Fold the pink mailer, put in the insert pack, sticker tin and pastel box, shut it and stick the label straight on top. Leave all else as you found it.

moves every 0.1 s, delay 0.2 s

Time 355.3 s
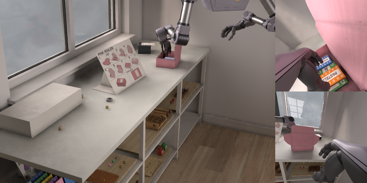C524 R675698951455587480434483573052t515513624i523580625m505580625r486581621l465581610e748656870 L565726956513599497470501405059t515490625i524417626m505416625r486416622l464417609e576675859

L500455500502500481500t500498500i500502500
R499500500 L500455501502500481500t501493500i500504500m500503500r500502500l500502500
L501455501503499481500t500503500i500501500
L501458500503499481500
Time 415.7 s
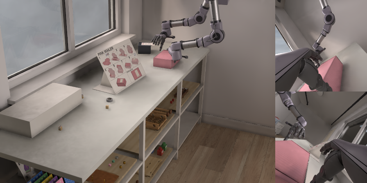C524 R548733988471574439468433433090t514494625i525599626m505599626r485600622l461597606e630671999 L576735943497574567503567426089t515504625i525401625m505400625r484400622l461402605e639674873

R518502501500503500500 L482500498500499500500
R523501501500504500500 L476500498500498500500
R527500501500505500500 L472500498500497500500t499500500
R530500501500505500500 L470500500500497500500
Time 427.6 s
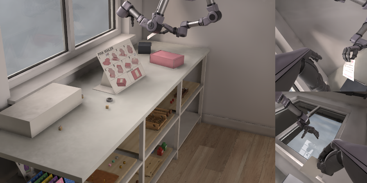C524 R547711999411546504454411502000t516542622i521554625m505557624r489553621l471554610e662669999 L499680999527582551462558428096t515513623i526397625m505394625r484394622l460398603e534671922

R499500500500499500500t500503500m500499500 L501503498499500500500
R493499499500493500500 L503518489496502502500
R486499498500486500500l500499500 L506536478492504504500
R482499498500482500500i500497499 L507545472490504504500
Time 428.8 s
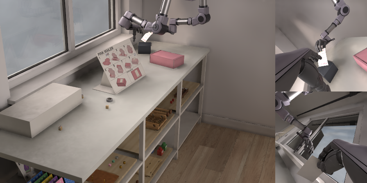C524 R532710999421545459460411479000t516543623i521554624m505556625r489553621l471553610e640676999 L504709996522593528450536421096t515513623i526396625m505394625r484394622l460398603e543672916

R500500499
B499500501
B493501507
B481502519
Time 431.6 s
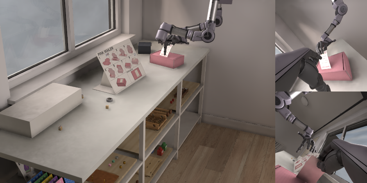C524 R567721970445546430467411467000t516542623i521554625m505556625r489553621l471552610e665677999 L557716927509593535487536408096t515513623i526396625m505394625r484394622l460398603e625674873

R504511506507500494500t500505498 L503515509
R504511505508500493500t501506498 L503514509
R503512504509499493500i500496498l500499500 L502514509
R502513502510499492500m500498499 L502514510
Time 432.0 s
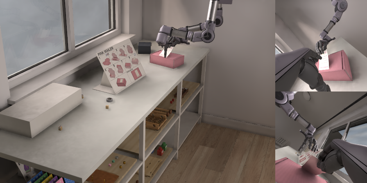C524 R569726972450557435461418459000t515542623i521554625m505555625r489553621l471551610e668677999 L558722930509593535487536408096t515513623i526396625m505394625r484394622l460398603e626675878

R500512501511499491500 L502514509
R500511500511499491500 L503515509
R500509500511500491500 L503514508
R500505501 L502508505
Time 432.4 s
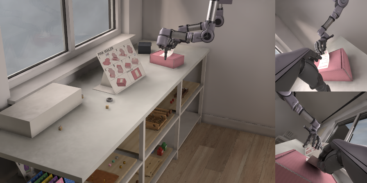C524 R570731973458571443452430447000t516543623i521554625m505555625r489553621l471550610e668677999 L559728934509593535487536408096t515513623i526396625m505394625r484394622l460398603e626676884

R500502500503500498500 L500503501
hold
L500500500
L501501501
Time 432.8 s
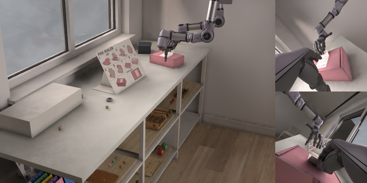C524 R570733973462577448449436442000t516543623i521554625m505555625r489554621l471550610e668676997 L559731936509593535487536408096t515513623i526396625m505394625r484394622l460398603e626676885

L503507509
L505513517
L507517522
L507517521
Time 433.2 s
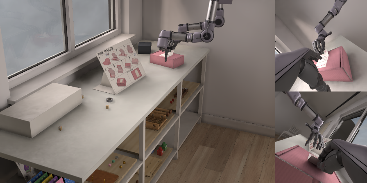C524 R570733973462577448449436442000t516543623i521554625m505555625r489554621l471550610e668676997 L560733939509593535487536408096t515513623i526396625m505394625r484394622l460398603e626677889

R500500500 L505515515
Rt500504498i500497499 L503513510
R499499499t500502500i500499500m500499500 L501513504
R498498499t501500500i500501500m500501500r500501500 L500512502
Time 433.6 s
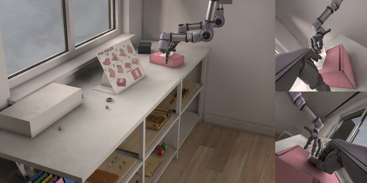C524 R570733973462577448449436442000t516542623i521554625m505555625r489554621l471550610e669676997 L563740945509593535487536408096t515513623i526396625m505394625r484394622l460398603e626677895

R497498498t500499500l500501500 L500512500
R497498498t500501500i500499500m500499500r500500501l500499500 L501513500
R498498499i500499500m500501500r500501500l500501500 L502512500m500505502
R498498499t500498500i500501500m500502500r500502500l500502500 Lm500507502
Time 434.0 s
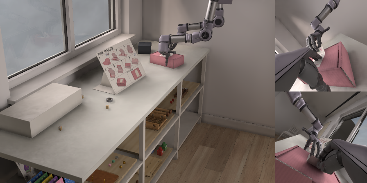C524 R569732972462577448449436442000t516542623i521555625m505556625r489555622l471551610e668676996 L562743946508592537486538409096t515513623i526393624m505388623r484393621l460398603e624676895

R498498499t500494500i501506500m500506500r500505500l499507500 Lm500509503
R498497499t499497500i500502500m500501500r500501500l500502500 Li500503501m500510503r500503501
R501498502t499494500i500503500m500502500r500503500l499503500 Lm500512503
R503499504t498495500l499503500 Li500504501m500513503
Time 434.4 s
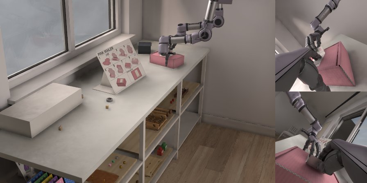C524 R568732972462577448449436442006t517538624i521559625m505560625r488558622l470555610e667676995 L562743946508592539486540409096t515512623i526392624m505388623r484392621l460398603e624676895

R504499506t498491500i500505500m500505500r499506500l499505499 Lm500514504r500503501
R503499506t498495500i500502500m500502500r500502500l499505500 Li500504501m500514504
R504499506t499494499i500504500m500504500r500505500l499507500 Lm500515504r500503501
R505499507t499497499r500503500l499506500 Lm500516503
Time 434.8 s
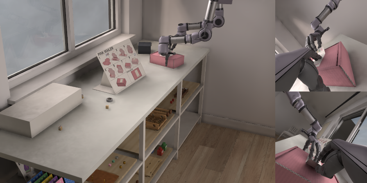C524 R569731973462577448449436443019t515528624i522562625m505563625r488562622l469559609e668676996 L562743946508592539486540409096t515513623i526394624m505389624r484393622l460398603e624677895

R505499507t499494499i501506500m500505500r500506500l498508500 Lm500517503
R505498507t499493499i501506500m500506500r499506500l498507500 Li500504501m500518503
R506498508m500504500 Lm500519503
R507498509t499496500 Lm500520503
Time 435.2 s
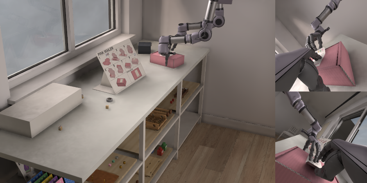C524 R570731974462576448449435443030t515523624i522567625m505568625r487568622l467569609e669676998 L562743947508592539486540409096t515513623i526394624m505389624r484394622l460398603e624677895

R508499509 Lm500521503
R505499504t500503501 Li500504501m500521503r500502500
R503500502t501505501 Lm500522503
Lm500523503
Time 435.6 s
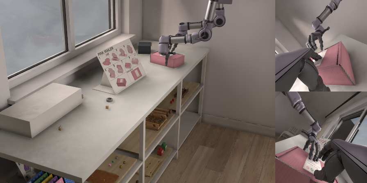C524 R572731977462577448449436442035t514519624i522569625m505570625r487570622l467571609e672676999 L562743947508591540486540410096t515513623i526395624m505390624r484394622l460398603e624676895

hold
Lm500524503r500501500
hold
Li500502500m500525502
Lm500526502r500500501
Li500501500
Lm500527502
Li500500499
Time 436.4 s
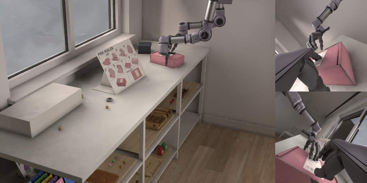C524 R572731978462577448449436442031t515524625i522569625m505570625r487570622l467571609e672676999 L562743947508591540486541410096t515513623i526395624m505390625r484394622l460398603e624676895

Li500499499m500528502
Lm500529502r500500499
Li500498499
Lm500530502
Li500497498r500499500
Lm500531501
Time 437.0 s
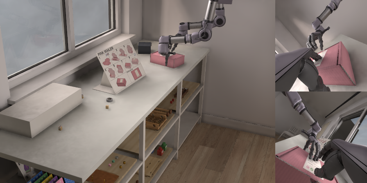C524 R572731978462577448449436442031t515524625i522569625m505570625r487570622l467571609e672676999 L562743947508591540486541410096t515513623i526395624m505390625r484394621l460398603e624676895

Li500496498m500532501
hold
Lm500533501
Li500495497
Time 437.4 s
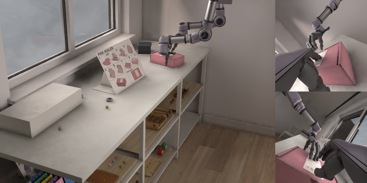C524 R572731978462577448449436442031t515524625i522569625m505570625r487570622l467571609e672676999 L562743947508591540486541410096t515513623i526394624m505391624r484393621l460398603e624676895

Lm500533501
hold
Lm500533501
hold
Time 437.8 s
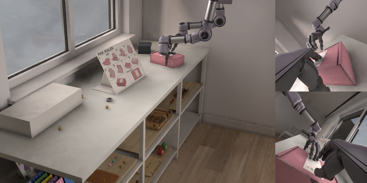C524 R572731978462577448449436442031t515524625i522569625m505570625r487570622l467571609e672676999 L562743948508591540486541410096t515513623i526393624m505391624r484393621l460398603e624676895

Li500498499
R500497499 Li500501500m500533501
R498492498500501500500
R495491494
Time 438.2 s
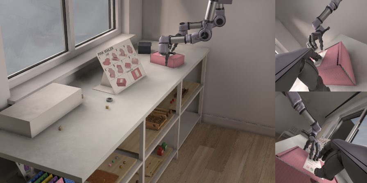C524 R572730978462577448449436442031t515524625i522569625m505570625r487570622l467571609e672676999 L562743948508591540486541410096t515513623i526394624m505391624r484393621l460398603e624676895

R490496487 Lm500533501
R489502485
R491507487 Li500499500
R496510493
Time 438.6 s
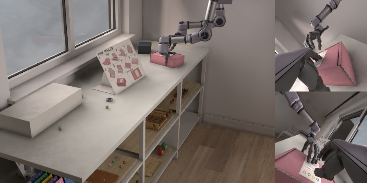C524 R569728974461577449449436443031t515524625i522569625m505570625r487570622l467571609e669676996 L562743948508591540486541410096t515513623i526395624m505392624r484393621l460398603e624676895

R499511497
R500511499
R501511499
R501504499t500498500i500502500m500502500r500501500l500501500 L503506496i500501500
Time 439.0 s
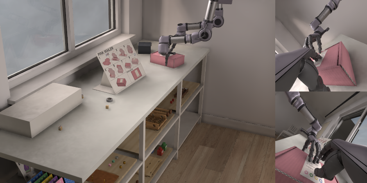C524 R567733972461577449449436443029t515526624i522569625m505570625r487570622l467571609e666676995 L562743948508591540486541410096t515513623i526394624m505392624r484393621l460398603e624676895

R503493500 L503497498m500532501
R503482501t499491501i500503500m500503500r500502500l499503500 L504488499
R504475503499500500500r500502500 L504483498
R505472505498500501500i500503500m500503500r500503500l499503500 L501478492m500511500
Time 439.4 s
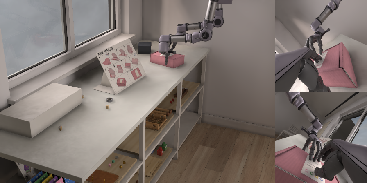C524 R568730973462577449449436443034t515522624i523572625m505572625r487572622l467572609e668676995 L563740948508592538486538409093t515513623i525399626m505411626r484393621l460398603e626677896

R507469508497500502500t500498500i500503500r500503500l499503500 L495470482m500487501
R507467509497500503500t500498500m500503500r500503500 L494467472m500478501
R508467509496500503500t500497500i500503500m500504500r500504500l499503500 L494466469m500477499
R508466510496500503500m500502500r500502500 L493465469m500485498
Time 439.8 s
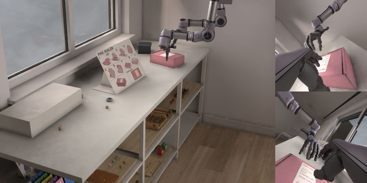C524 R570717976460574447450433445041t515519625i523575625m505575625r487575622l466576609e674676997 L562729941508593535487536408094t515513623i525399626m505409627r484393621l460398603e629677890

R508467510496500503500t500495500i500504500m500504500r500504500l499504500 L493466470
R506473507497500503500 L495473476
R503487503 L498486488
Ri500501500
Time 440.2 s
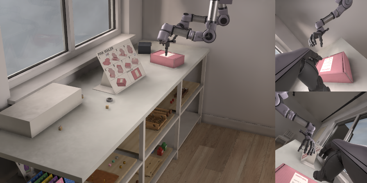C524 R573704979457570443453429448050t515514625i523579625m505580625r486580622l465580609e681674999 L559715929508594534487535407096t515513623i525399626m505394625r484393621l460398603e628675876

hold
hold
hold
hold
R499500501
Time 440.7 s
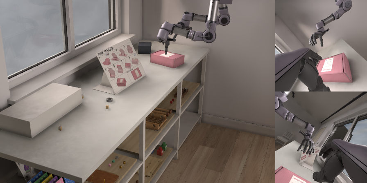C524 R574703979456569443453428449052t515513625i523580625m505580625r486580622l465580609e681674999 L559714929509593535487536408096t515513623i525399626m505394625r484393621l460398603e627675874

hold
R500501501
hold
hold
hold
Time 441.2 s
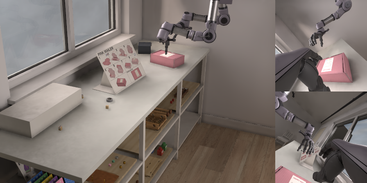C524 R573703980456569443453428449052t515513625i523580625m505580625r486580622l465580609e681674999 L559714929509593535487536408096t515513623i526398626m505394625r484393621l460398603e627675874

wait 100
Li500498499
hold
hold
hold
hold
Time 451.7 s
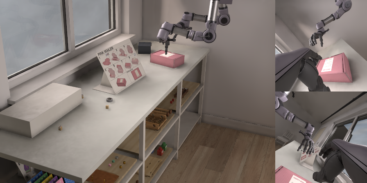C524 R573703980456569443453428449052t515513625i523580625m505580625r486580622l465580609e681674999 L559714929509593535487536408096t515513623i526399626m505394625r484393621l460398603e627675874

hold
hold
hold
hold
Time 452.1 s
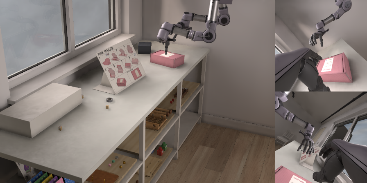C524 R573703980456569443453428449052t515513625i523580625m505580625r486580622l465580609e681674999 L559714929509593535487536408096t515513623i525399626m505394625r484393621l460398603e627675874

hold
hold
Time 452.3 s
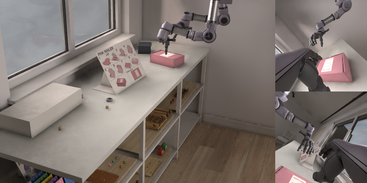C524 R573703980456569443453428449052t515513625i523580625m505580625r486580622l465580609e681674999 L559714929509593535487536408096t515513623i525399626m505394625r484393621l460398603e627675874

hold
hold
hold
hold
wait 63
done
